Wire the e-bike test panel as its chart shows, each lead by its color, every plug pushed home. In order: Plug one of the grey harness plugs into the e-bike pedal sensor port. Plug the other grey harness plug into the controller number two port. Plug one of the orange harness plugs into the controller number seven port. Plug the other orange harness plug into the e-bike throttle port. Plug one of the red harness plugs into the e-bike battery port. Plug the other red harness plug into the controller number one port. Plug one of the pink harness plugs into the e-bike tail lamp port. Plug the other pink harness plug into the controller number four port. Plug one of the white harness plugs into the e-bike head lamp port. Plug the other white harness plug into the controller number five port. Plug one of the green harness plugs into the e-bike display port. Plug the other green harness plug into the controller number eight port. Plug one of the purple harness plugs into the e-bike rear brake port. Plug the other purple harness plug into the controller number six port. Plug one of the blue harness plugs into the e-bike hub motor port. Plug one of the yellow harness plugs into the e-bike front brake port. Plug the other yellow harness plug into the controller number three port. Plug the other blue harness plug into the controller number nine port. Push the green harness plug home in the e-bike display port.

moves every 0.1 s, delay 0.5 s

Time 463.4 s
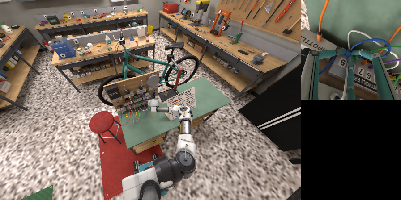C553 R489780444474581553410500456012t500476697i507503700m495503700e566683355

Ri500499500
hold
hold
R500499498t500502499i499499499
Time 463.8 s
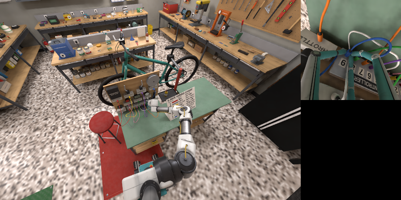C553 R489780444474581553410500456011t500477697i505504699m494504700e566683355

R502495494i498499499
R504490488
R507486483
R510483478t500497502i499500500
R511480475t500495502i500500501
R511477471t500494502i501500500e544481484
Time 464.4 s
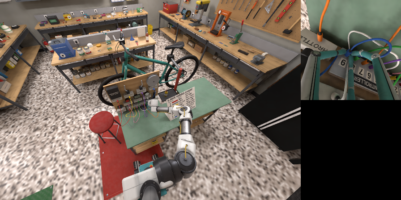C553 R489780443474581553410500456011t500478697i506503700m494504700e568682354

R511474469i500500499e545479482
R511473468t500498501i500500499e543480481
R510474469t500499501e542482479
R508479475e536483481
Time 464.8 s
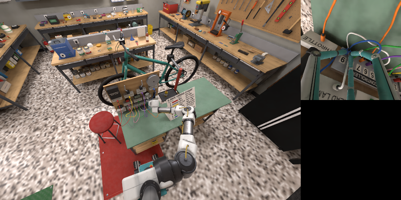C553 R492773435474581553410500456012t500476698i506503700m494504700e576679352

R505485483e528489484
R502493491499500500500e522492487
Re516496490
hold
